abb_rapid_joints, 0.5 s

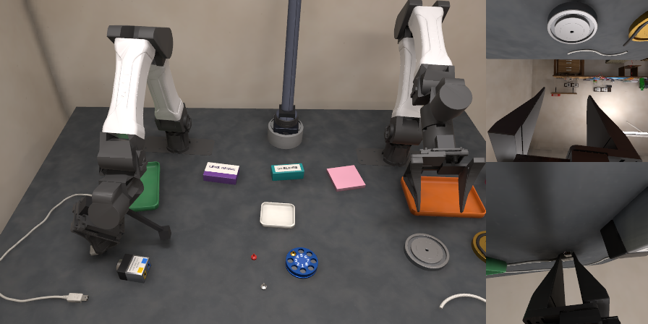R joints -2 17 114 32 129 63, 427 -389 13, 21 -63 -75, 95 32 -1, 21. L joints 3 -41 149 9 93 -9, 355 302 132, 89 1 -46, 7 98 16, 75. Camera 918 -33 725, -74 -7 -67, -9 100 0
T_ROB_R: MoveAbsJ [-2.1,17.1,114.3,31.6,128.6,63.2], vmax, fine, tool0;
T_ROB_R: g_MoveTo 20.6;
T_ROB_L: MoveAbsJ [2.6,-40.8,149.4,9.1,92.7,-8.9], vmax, fine, tool0;
T_ROB_L: g_MoveTo 75.0;

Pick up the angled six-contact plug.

T_ROB_R: MoveAbsJ [-2.3,11.1,117.4,27.3,126.7,53.3], vmax, fine, tool0;
T_ROB_R: g_MoveTo 10.6;
T_ROB_L: MoveAbsJ [7.0,-36.5,142.5,16.2,90.5,-5.9], vmax, fine, tool0;
T_ROB_L: g_MoveTo 33.8;
